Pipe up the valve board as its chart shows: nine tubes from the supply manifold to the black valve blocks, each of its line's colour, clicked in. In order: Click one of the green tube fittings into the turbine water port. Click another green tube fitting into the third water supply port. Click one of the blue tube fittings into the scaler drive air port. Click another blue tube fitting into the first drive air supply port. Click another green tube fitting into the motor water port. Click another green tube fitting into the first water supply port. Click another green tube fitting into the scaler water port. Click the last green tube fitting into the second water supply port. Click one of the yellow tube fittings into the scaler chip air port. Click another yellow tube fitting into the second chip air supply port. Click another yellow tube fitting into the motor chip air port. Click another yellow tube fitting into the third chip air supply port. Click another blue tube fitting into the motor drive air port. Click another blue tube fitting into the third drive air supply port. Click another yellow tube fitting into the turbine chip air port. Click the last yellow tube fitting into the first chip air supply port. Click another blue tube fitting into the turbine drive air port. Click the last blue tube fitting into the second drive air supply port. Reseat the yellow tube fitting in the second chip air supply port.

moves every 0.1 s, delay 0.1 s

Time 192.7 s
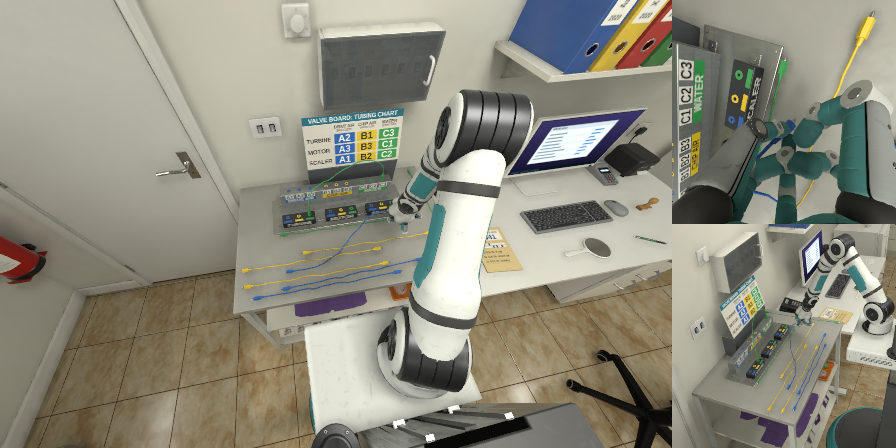C553 R563694407502590544451539422014t500497644i526492608m516521608r497515646l520507593e554550330

R487498509507510513500
R487498510507510513500
R486498511507510513500
R485498512507511513500
R485498513507511513500
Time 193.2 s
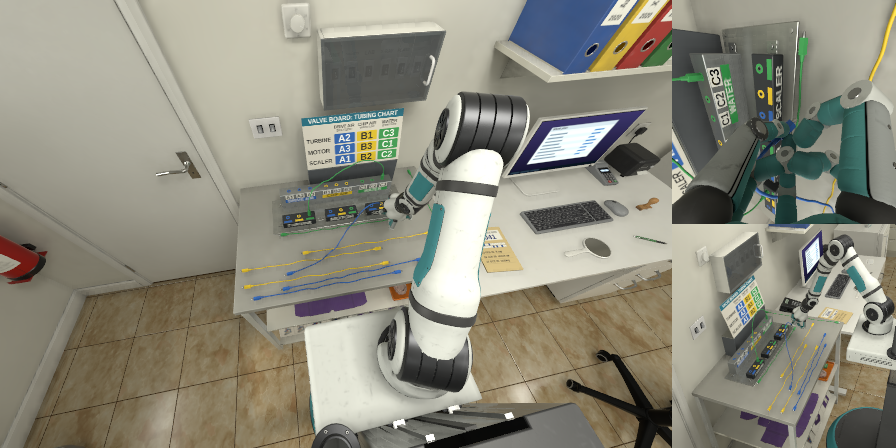C553 R555693414490583555428532439014t500497644i526492608m516521608r497515646l520507593e553552332

R484499514508510513500
R483501515508510513500
R482503518508511512500
R481506520508511511500
R483510520507510510500
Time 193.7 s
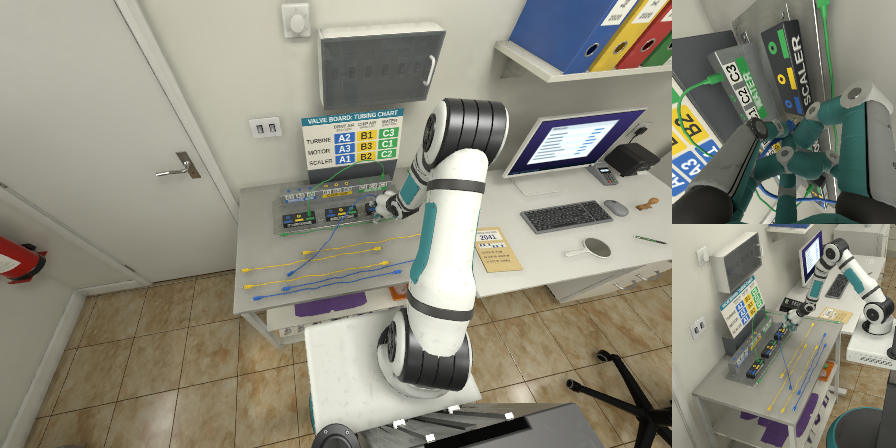C553 R545694424485571569411520460014t500497644i526492608m516521608r497515646l520507593e550558339

R486514518506508509500
R491514514504505506500
R495512509
R498507503
R500501500
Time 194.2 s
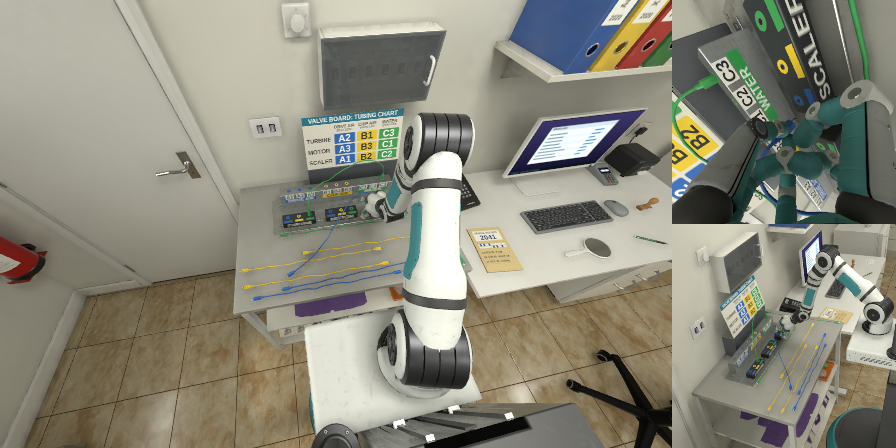C554 R539701432485564575405512470014t500497644i526492608m516521608r497515646l520507593e547567345

hold
hold
hold
hold
hold
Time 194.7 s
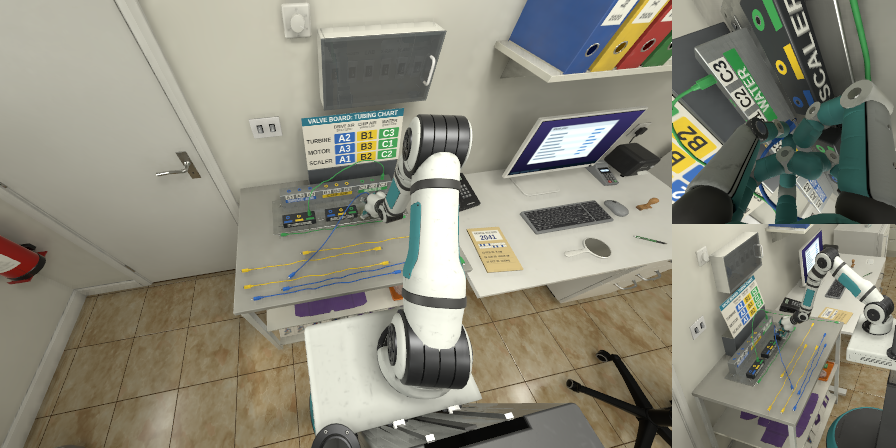C553 R539701432485564575405512470014t500497644i526492608m516521608r497515646l520507593e547567346

R507502500500502502500
R513504501499504504500
R512504501
R507502501
R502502500
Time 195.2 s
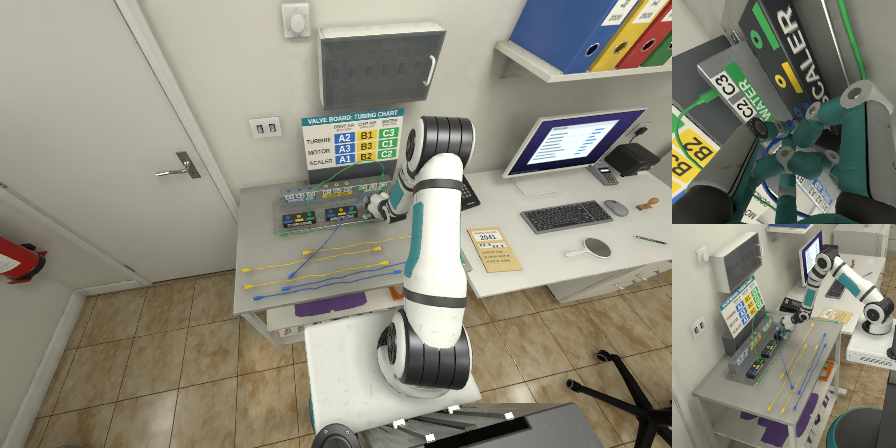C554 R543703432485564575404509473014t500497644i526492608m516521608r497515646l520507593e550568346

R501503499
R500504499
R500504499
R500502499
hold
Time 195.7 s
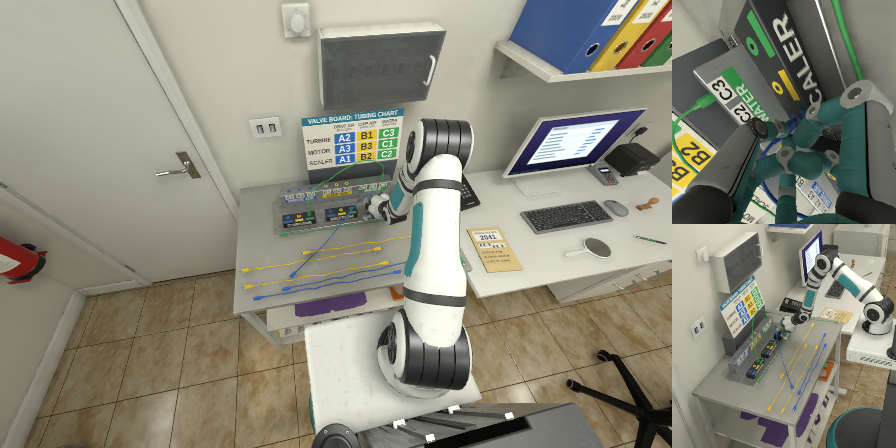C553 R544705433485564575404509473014t500497644i526492608m516521608r497515646l520507593e550570348

hold
R500503498500504500500
R499505497500509499500
R497506497499511498500
R497507497499509497500
